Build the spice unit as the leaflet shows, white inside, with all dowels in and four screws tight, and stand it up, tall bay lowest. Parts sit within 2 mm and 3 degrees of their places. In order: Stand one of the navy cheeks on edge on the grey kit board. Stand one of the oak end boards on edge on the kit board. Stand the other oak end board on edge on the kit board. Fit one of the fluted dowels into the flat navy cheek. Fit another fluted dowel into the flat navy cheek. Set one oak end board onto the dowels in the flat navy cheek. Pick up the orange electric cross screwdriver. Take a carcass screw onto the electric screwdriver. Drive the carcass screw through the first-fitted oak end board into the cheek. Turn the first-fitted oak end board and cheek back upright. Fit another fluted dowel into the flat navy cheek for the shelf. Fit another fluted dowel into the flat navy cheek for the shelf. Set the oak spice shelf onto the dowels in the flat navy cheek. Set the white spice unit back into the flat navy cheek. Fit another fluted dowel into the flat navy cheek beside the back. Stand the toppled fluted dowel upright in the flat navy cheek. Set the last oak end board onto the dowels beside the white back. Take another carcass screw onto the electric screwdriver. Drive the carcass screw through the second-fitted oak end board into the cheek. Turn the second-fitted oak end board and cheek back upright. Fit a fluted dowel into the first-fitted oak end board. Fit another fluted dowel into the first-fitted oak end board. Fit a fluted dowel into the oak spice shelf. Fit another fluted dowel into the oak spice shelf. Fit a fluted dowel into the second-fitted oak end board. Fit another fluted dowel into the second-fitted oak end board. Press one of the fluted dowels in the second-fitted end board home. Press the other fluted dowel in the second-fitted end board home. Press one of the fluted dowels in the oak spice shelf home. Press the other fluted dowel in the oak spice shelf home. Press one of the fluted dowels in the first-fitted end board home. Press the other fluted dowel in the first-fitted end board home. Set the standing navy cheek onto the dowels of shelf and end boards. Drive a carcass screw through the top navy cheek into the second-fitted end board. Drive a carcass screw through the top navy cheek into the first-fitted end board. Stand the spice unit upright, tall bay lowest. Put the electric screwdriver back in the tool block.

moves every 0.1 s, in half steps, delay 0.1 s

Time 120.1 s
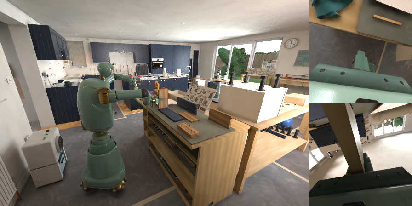C519 R530608607591499542458500591018e478571523 L446614656524597509543498410000e370553685

R498538500
hold
hold
R498538500
hold
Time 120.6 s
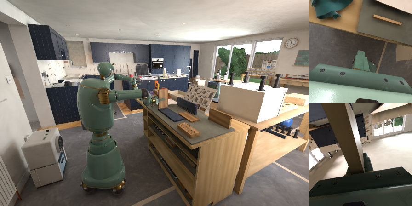C519 R530609607591498542458500591018e478571524 L446614656524597509543498410000e370553685

hold
hold
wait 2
R498536500
hold
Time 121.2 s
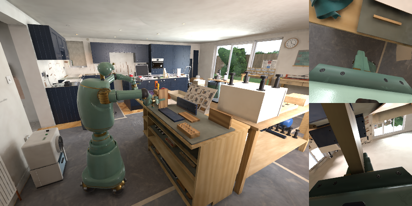C519 R530609607591498542458500591018e478571524 L446614656524597509543498410000e370553685

hold
hold
hold
hold
R504504502500500500500
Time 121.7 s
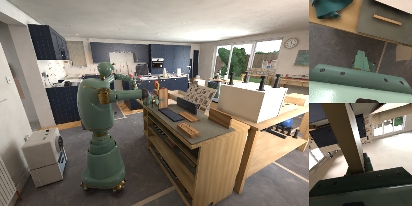C519 R530609607591498542458500591018e478572524 L446613656524597509543498410000e370553685

hold
hold
hold
hold
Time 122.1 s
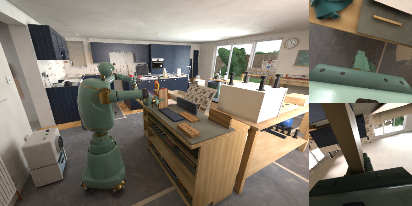C519 R530609607591498541459500591018e478572524 L447614656524597509543498410000e370553685

R498500500500500500500
hold
hold
hold
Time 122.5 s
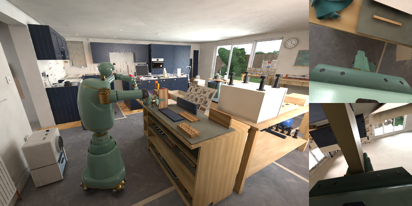C519 R530609607591498541459500591018e478572524 L447614656524597509543498410000e370553685

R500502500500500500528
hold
hold
R498506498
R498502498498500502500
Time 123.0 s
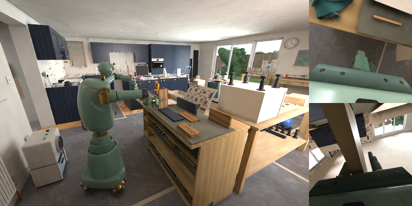C519 R531609607591498541459500591046e478572524 L447614656524597509543498410000e370553685

R496490498498500504500
R494468498
R496434498
R500408500e499438482
